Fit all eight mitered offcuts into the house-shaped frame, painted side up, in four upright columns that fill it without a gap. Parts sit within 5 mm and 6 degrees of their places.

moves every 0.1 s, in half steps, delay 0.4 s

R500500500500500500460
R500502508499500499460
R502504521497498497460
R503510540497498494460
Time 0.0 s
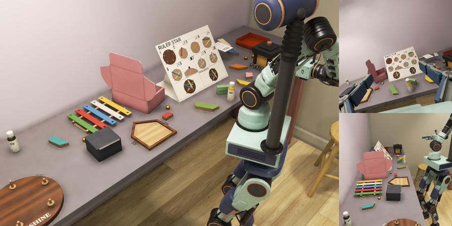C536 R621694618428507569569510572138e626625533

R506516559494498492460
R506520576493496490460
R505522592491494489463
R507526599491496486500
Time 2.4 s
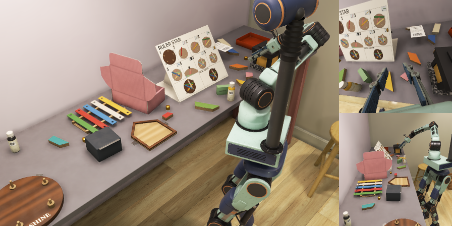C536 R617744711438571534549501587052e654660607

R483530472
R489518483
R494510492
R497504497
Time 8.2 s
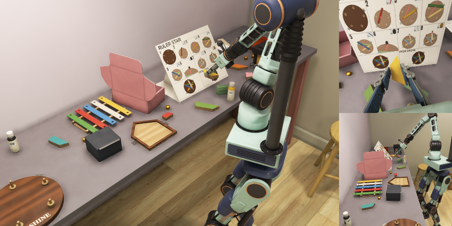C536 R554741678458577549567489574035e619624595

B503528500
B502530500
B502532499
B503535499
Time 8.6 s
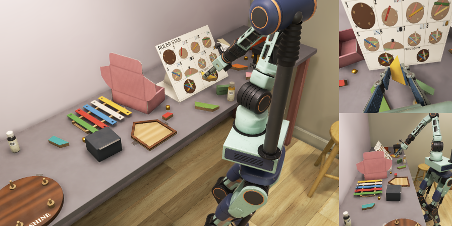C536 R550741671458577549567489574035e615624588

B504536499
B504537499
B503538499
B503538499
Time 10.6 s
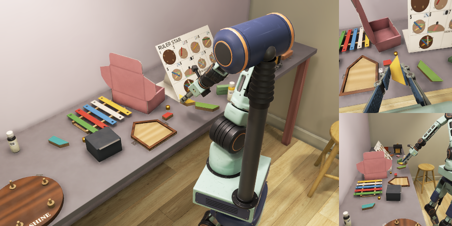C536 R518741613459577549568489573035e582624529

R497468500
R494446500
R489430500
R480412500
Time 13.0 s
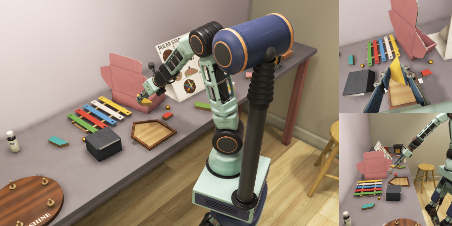C536 R467731596455576547571499570035e526616507

R496574493e411558502
R499554496e439546505
R499538499e463532506
R500520500
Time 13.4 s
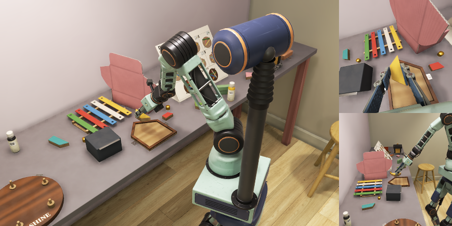C536 R464750593454576547571500570035e501627506

R500510500
R500504497
hold
R500500500
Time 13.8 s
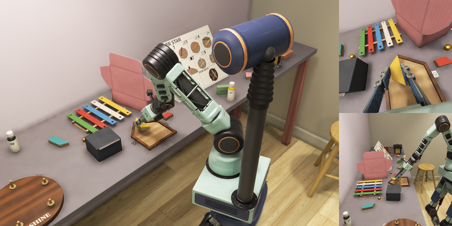C536 R463759593454575547571500570035e492635507

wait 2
R499500501
R494502509500502500500
R492506514
R492506511
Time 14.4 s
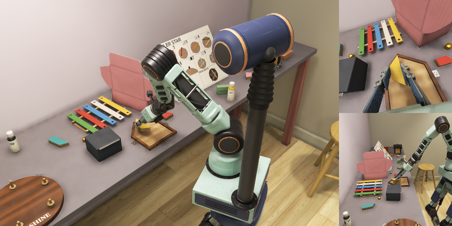C536 R463759592454576547571500570035e491635507

R496506507501500501500
R497508503
R500512500
R500514500
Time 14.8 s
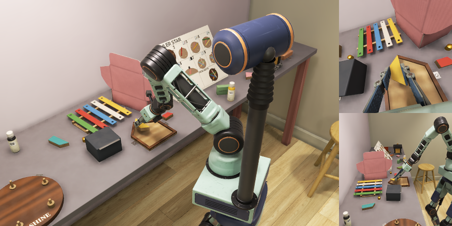C536 R462760595455576547572500569035e490637509

R500516500
R500514500
R500512500
R500510500
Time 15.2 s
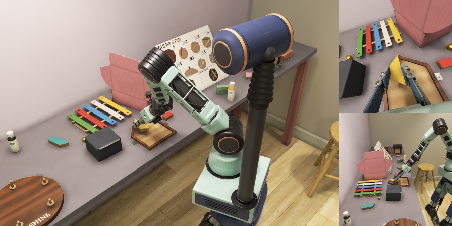C536 R462762595454575548572500569035e488638509

R497510500
hold
R500502500500500500510
R500502500500500500507
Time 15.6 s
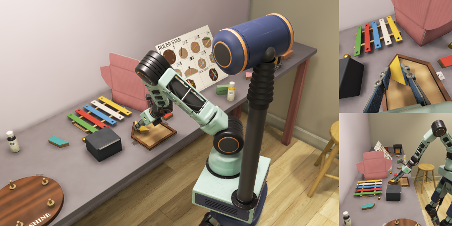C536 R462765595454575548572500569035e485642510

hold
hold
hold
hold
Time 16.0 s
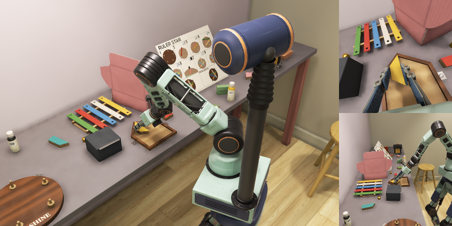C536 R461766595454575548572500569040e484643510

R500486500
R499470499
R484454496499498499500
R466442492499496499500
R442438488499492499500
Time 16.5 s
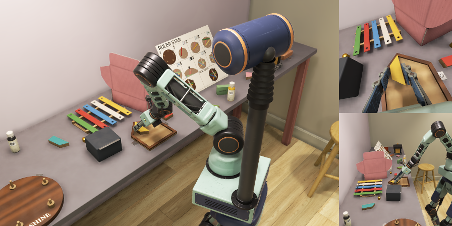C536 R461766595454575548572500569042e484643510

R422442482499490499500
R412452481499490499500
R405458480499488499500
R402466480500488500500e513494515
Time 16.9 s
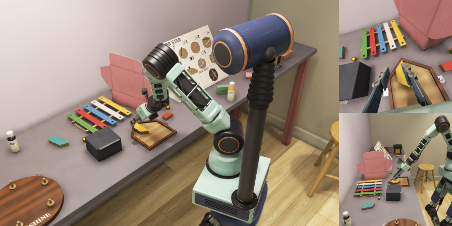C536 R454754593453576545570500572042e495632507

R401474478500488503510
R397484474500488503500
R397486477500490503500
R395490478497490503500
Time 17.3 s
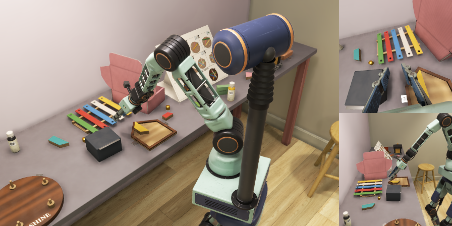C536 R434745589451577541564499577042e502627509

R394496474497490500500
R395504473499492499500
R398510476499496499500
R399518480497496497500
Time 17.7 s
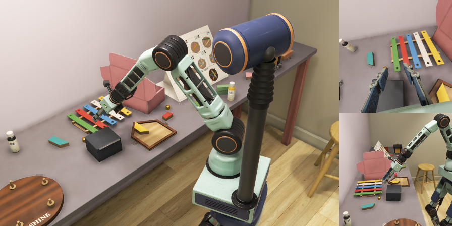C536 R412742584447577536557501582052e496632511

R399524477497496497500
R404532478497498497500
R411540480499500499500
R426548484499500499500
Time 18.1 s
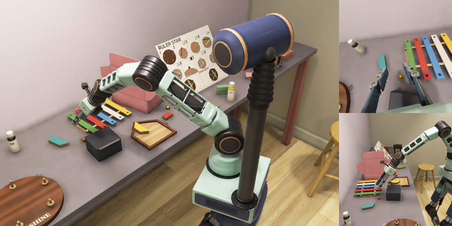C536 R392744580448579533554501584052e483642502

R445546488
R466538495
R482530499
R493520501
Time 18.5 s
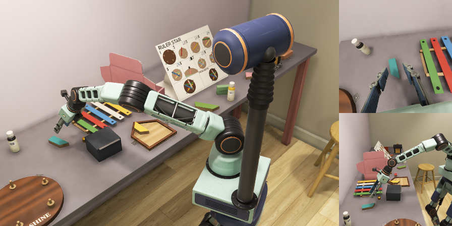C536 R370753574451581531552500585052e468666498

R499510501
hold
hold
hold
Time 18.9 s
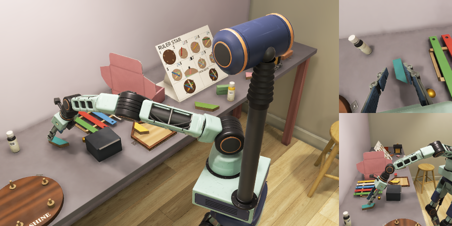C536 R365760573450581531552500585052e465674500

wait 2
R499510504
R497518511
R497526514
R497528514
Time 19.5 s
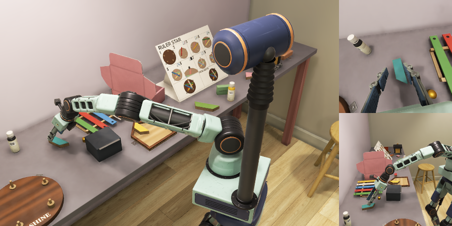C536 R365760573450581531552500585052e465673500

R499528510
R499522504
R500514500
R501508499
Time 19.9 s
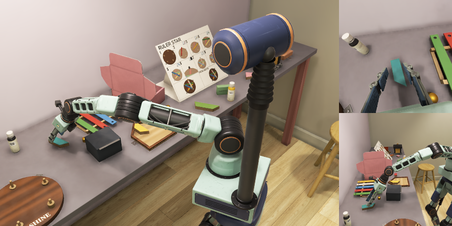C536 R365765576450581531552500585052e464677503

hold
hold
hold
R500500500500500500460
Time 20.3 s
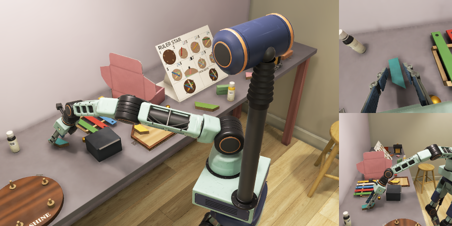C536 R365769576450581531552500585052e464679504

R500500500500500500460
R500500500500500500460
R500500500500500500460
R500500500500500500464
hold
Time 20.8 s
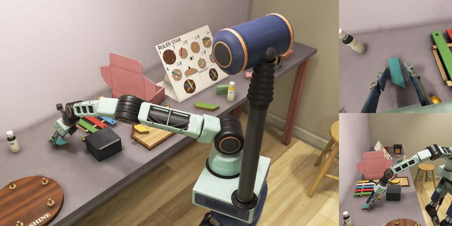C536 R365769576450581531552500585046e464679504

hold
hold
hold
hold
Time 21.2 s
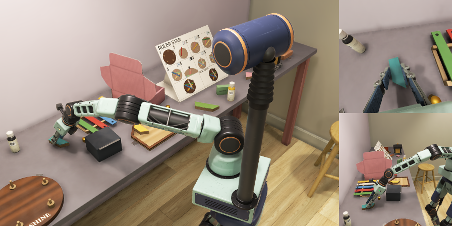C536 R365769576450581531552500585035e464679504

R500486500
R500470500500498500500
R507448499500496500500
R516432498501492499500
R535420495501482499500
R554418494499472499500
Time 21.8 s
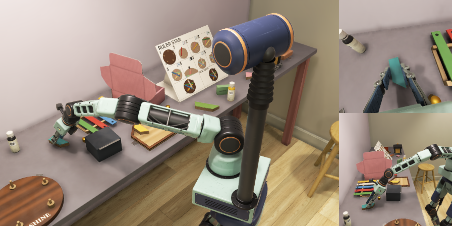C536 R365767576450581531552500585035e464677503

R565426494499466499500
R569436495499464499500
R571450494499464499500e558426535
R571456494500462500500e555440532
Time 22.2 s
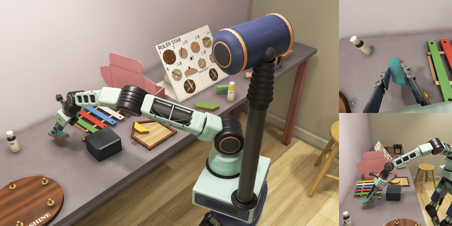C536 R370752576447581526543499590035e471660505

R568462494500462500500e553452532
R566466495499462499500e548462533
R566470498500462497500
R566474498501462499500
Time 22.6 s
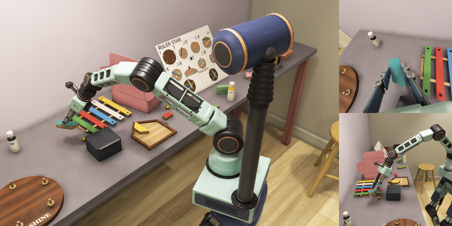C536 R385739574442581511518500598035e485643512

R564476498500464500500
R562478499499464499500
R561482501499462499500
R559484499500462500500
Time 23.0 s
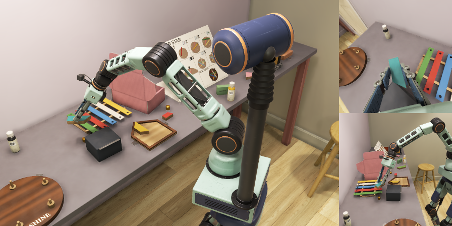C536 R400732573441581494490499599035e495635518

R558486501500462500500
R555488501499464499500
R554490502499464499500
R554492502500462500500
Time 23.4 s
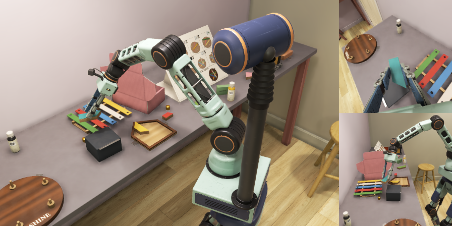C536 R413727572445581479463500593035e501633524

R551494502500462500500
R550494504500464500500
R547496504500464500500
R545498505499464499500
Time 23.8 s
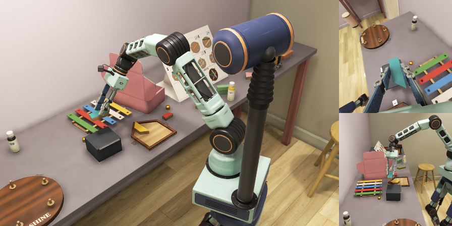C536 R424724572452581466442500581035e503633528

R542502505499462499500
R541502507500462500500
R541504507500464500500
R540506505500464500500
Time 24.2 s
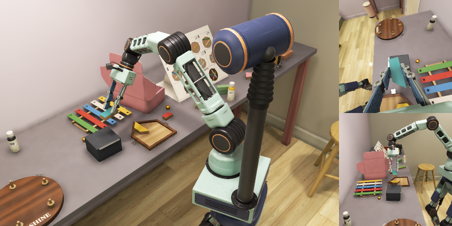C536 R437723573465581453420500559035e503636536

R537508508500464500500
R535510510501464499500
R534512508501464499500
R534514508500462500500
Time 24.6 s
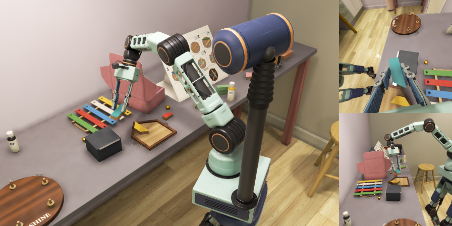C536 R446723574479581445406500535035e502641541

R531516511500464500500
R531518511500464500500
R530520510500464500500
R528524511500464500500
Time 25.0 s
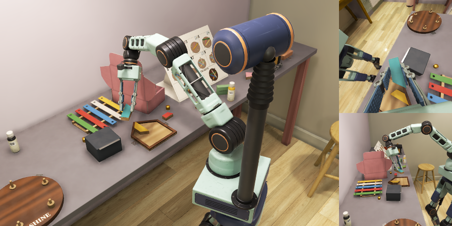C536 R454726576496581441400500508035e500646545

R528528511500462500500
R527532510503462500500
R527536510503464500500
R526542511501464499500
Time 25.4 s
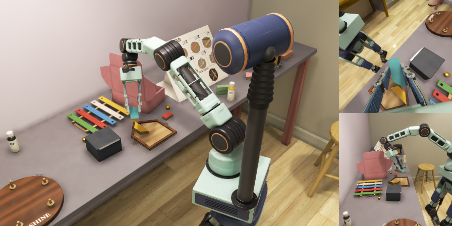C536 R460729578512580442402500481035e498651548

R526552514500464500500
R524560512500464500500
R521566510500470500500
R516566507503478500500
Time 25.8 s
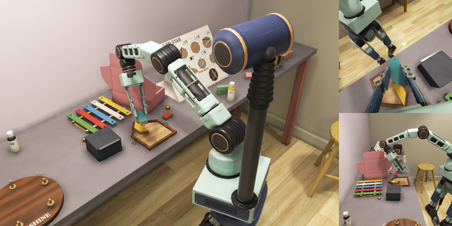C536 R466736580526581447410500457035e496653548

R510552504503486500500
R506536500
R501522501500498500500
R500512500
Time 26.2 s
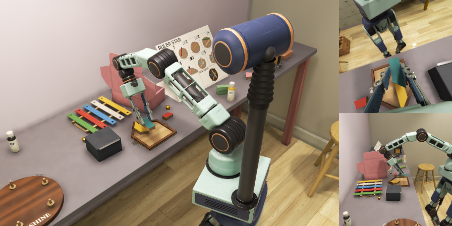C536 R471748583539580454424500435035e492659549

R500504500
hold
hold
hold
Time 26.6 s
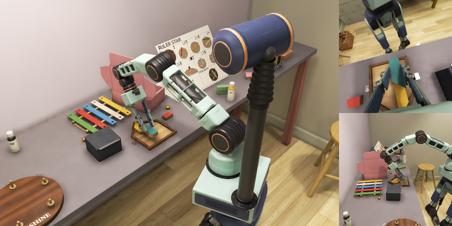C536 R473757583542580458428501430035e490662549

hold
R504506499
R508512494501500499500
R508514494
R503512497500502497500
R501512501500502497500
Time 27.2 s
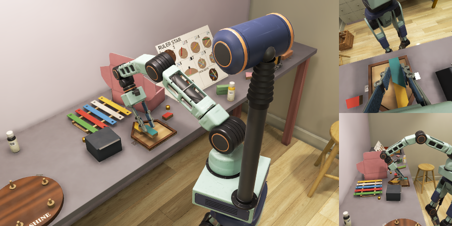C536 R473758583542580458428501430035e490662549

R501514501
R500514500
R499514501
R499514501e493510499
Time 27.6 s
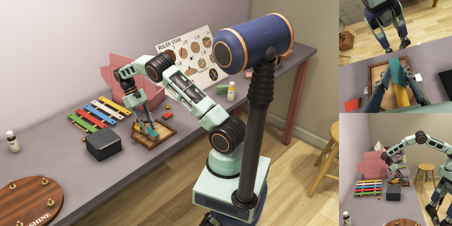C536 R474761582543580458428502431035e489663549

R500514500e493508496
R501512499
R500508500
R500504500
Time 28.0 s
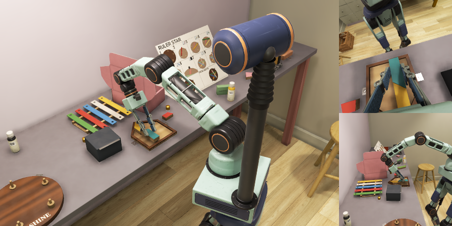C536 R474763583543580458428502431035e489665550

R500502500500500500510
R500502500500500500507
hold
hold
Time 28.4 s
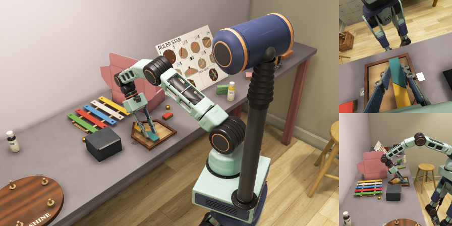C536 R474766583543580458428502431035e488666550

hold
hold
R500486500
R501472499501498501500
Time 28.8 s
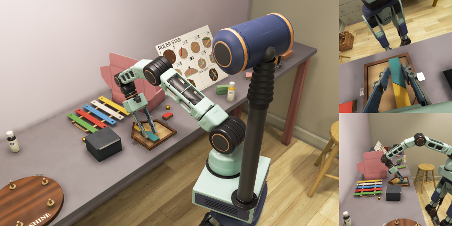C536 R474766583543580458428502431042e488667550

R510456493506494506500
R520448486510490510500
R528450480513484515500
R532458481516480518521
R531466486517480520500
